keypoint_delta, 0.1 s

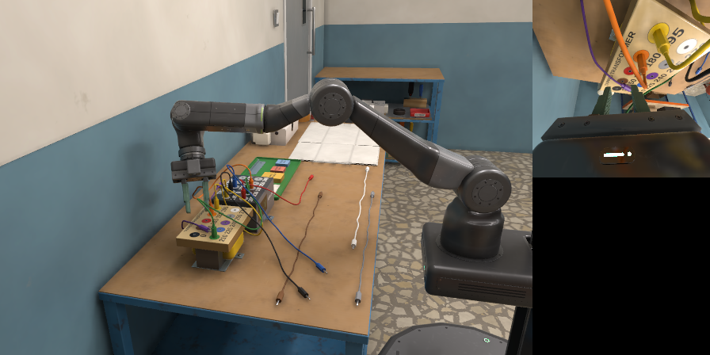R -188 490 1013, 11 82 -57, 98 0 19, 35. Base. Camera 628, -1 38 93, 100 3 0

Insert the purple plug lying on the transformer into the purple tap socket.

R502509483508501498507501504
